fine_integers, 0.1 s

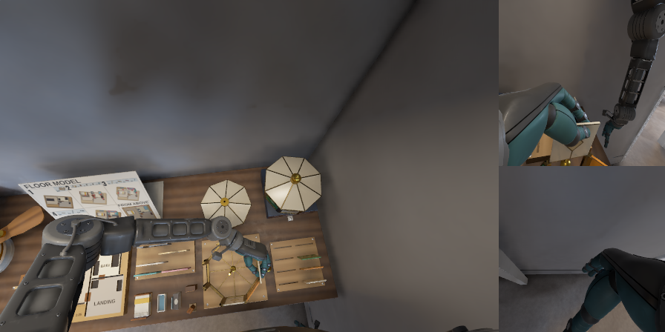R -157 -222 627, 22 31 -93, -50 -78 -38, 96, tips 15 -12 123, 21 106 124, 4 106 125, -13 107 122. L 123 -32 952, -75 -10 -65, -1 99 -13, 0, tips 16 -40 124, 22 -53 126, 5 -53 125, -12 -52 122. Base. Head -7 69. Camera 216 -7 1740, 36 -4 -93, -12 -99 0
-15685,-22187,62679,-26590,7788,-1835,9600,1495,-1206,12306,2110,10569,12422,397,10636,12531,-1253,10673,12161,12265,-3196,95233,-525,-22877,1600,0,1618,-3998,12364,2214,-5274,12558,520,-5254,12453,-1203,-5159,12167,0,0,0,-1184,11997

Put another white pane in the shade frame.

-15670,-22197,62682,-26591,7789,-1835,9600,1492,-1200,12307,2112,10562,12425,393,10631,12533,-1256,10666,12164,12250,-3307,94723,-521,-22872,1595,0,1792,-7297,10571,1829,-2904,11278,509,-4529,12078,-1183,-4681,11900,0,9,1,-1181,11995
